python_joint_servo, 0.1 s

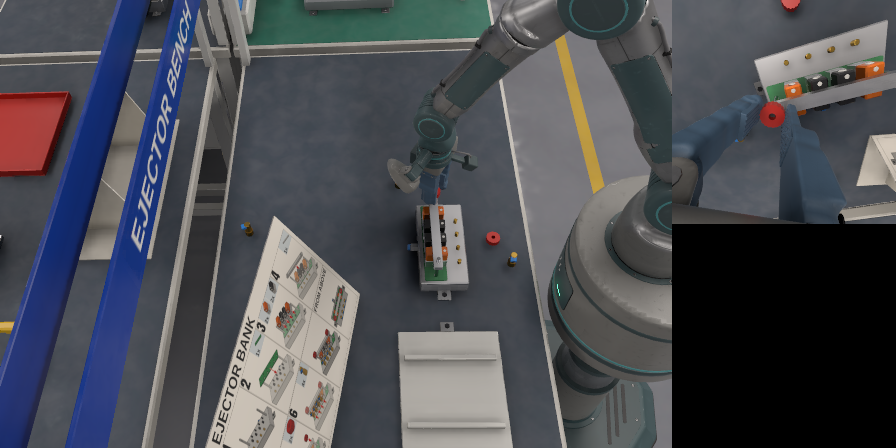R joints 13 28 125 0 27 10, 455 -95 109, 0 0 -100, 38 92 0, 28. Torso joints 269. Base. Camera 442 729 1227, 15 -54 -83, -98 -18 -6
arm.servo_j([0.220, 0.494, 2.174, 0.000, 0.475, 0.172])
arm.gripper.move(0.028)
torso.move(0.269)
base.move(0.000, 0.000, 0.000)

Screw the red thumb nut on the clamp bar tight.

arm.servo_j([0.225, 0.500, 2.162, -0.001, 0.473, 0.648])
arm.gripper.move(0.018)
